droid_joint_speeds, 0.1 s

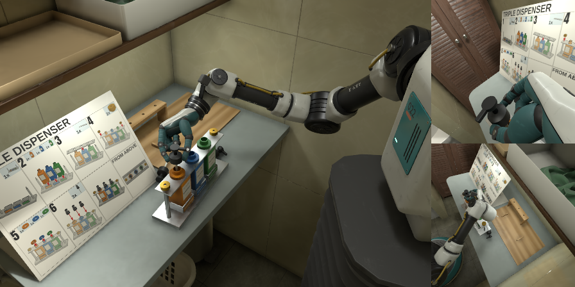R joints 16 34 95 88 -70 15, 500 -214 184, -15 85 -50, 99 17 -1, 16, tips 15 25 124, 15 66 125, 6 45 63, -10 42 56, -22 42 51. Torso joints 450. Base. Camera 339 487 808, 6 -77 -63, -100 -8 0

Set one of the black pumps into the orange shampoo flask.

[-0.02, -0.07, -0.14, -0.01, 0.01, -0.17, 0.99, 0.000, 0.000, 0.000, 0.000, 0.000, 0.000, 0.000, 0.000, 0.000, 0.000, 0.000, 0.000, 0.000, 0.000, 0.000, 0.000, 0.000, 0.000, 0.00]
